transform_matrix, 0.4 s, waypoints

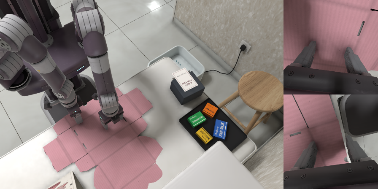R 305 -59 715, 4 -1 -100, -99 11 -5, 70. L 434 58 714, -1 0 -100, 0 100 0, 70. Base. Camera 843 -113 1754, -37 30 -88, 60 80 2
right matrix: -0.110 -0.993 0.044 0.305 -0.994 0.110 -0.013 -0.059 0.008 -0.045 -0.999 0.715; gripper: 0.070
left matrix: -1.000 -0.001 -0.006 0.434 -0.001 1.000 0.000 0.058 0.006 0.000 -1.000 0.714; gripper: 0.070
base: 0.000 0.000 0.000

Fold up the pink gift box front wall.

right matrix: -0.106 -0.993 0.049 0.304 -0.994 0.106 -0.010 -0.059 0.004 -0.050 -0.999 0.707
left matrix: -1.000 0.000 -0.001 0.432 0.000 1.000 0.000 0.058 0.001 0.000 -1.000 0.705
